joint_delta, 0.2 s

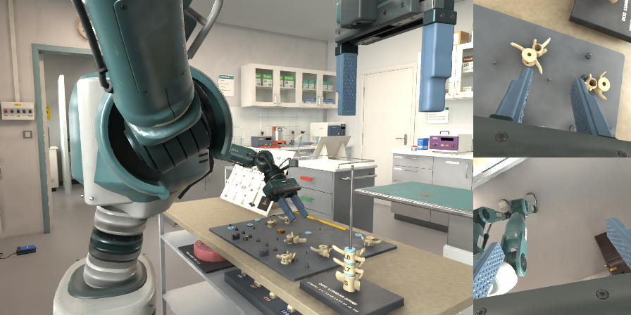R joints 29 121 2 118 -49 104 -155, 257 -384 1255, 0 0 -100, 0 -100 0, 110. L joints 75 65 -92 106 -69 39 -47, 467 180 965, 23 -67 -71, -95 -32 0, 42. Torso joints 452. Base. Camera -1 -672 1233, 31 95 -10, 95 -31 -1

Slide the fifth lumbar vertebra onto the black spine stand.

R499500500500500500500500 L463535514468540496432499 B500500500
